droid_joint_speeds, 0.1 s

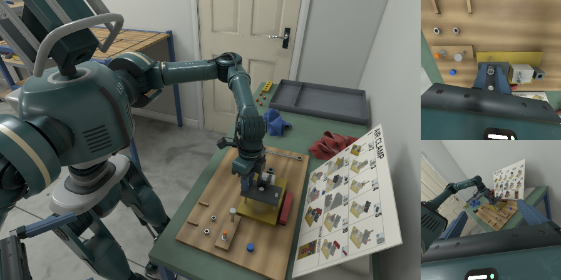R joints -21 30 59 134 -56 79 -25, 293 -302 1149, 57 82 -7, 77 -57 -30, 110. L joints 95 30 -102 94 -86 80 -132, 478 114 966, 0 0 -100, 26 97 0, 19. Torso joints 430. Base. Camera 599 -424 1542, -33 73 -60, 92 39 -3

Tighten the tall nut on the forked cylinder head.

[0.00, 0.00, 0.00, 0.00, 0.00, 0.00, 0.00, 0.00, 0.00, 0.00, 0.00, 0.00, 0.00, 0.00, 0.00, 0.75, 0.000, 0.000, 0.000, 0.00]
